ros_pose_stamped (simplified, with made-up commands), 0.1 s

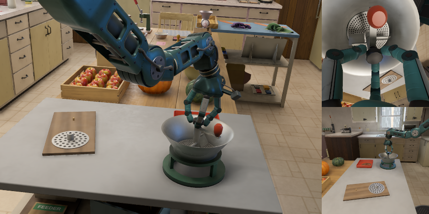R 610 78 975, -19 8 -98, -90 38 21, 33, tips 0 -28 152, 19 11 153, -21 12 153. Base. Camera -171 -489 1430, 67 63 -40, 70 -72 5
pose: {position: {x: 0.6096, y: 0.0785, z: 0.9754}, orientation: {x: 0.549, y: -0.829, z: -0.087, w: 0.056}}
gripper: {position: 0.0328}
thumb: {thumb_x: 0.0000, thumb_y: -0.0285, thumb_z: 0.1525}
index: {index_x: 0.0189, index_y: 0.0109, index_z: 0.1526}
middle: {middle_x: -0.0206, middle_y: 0.0119, middle_z: 0.1525}
base: {forward: 0.0000, left: 0.0000, turn_left: 0.000}

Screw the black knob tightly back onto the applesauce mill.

pose: {position: {x: 0.6101, y: 0.0780, z: 0.9733}, orientation: {x: 0.448, y: -0.888, z: -0.093, w: 0.048}}
gripper: {position: 0.0149}
thumb: {thumb_x: 0.0000, thumb_y: -0.0195, thumb_z: 0.1489}
index: {index_x: 0.0078, index_y: 0.0044, index_z: 0.1467}
middle: {middle_x: -0.0071, middle_y: 0.0039, middle_z: 0.1466}
base: {forward: 0.0001, left: 0.0000, turn_left: 0.000}
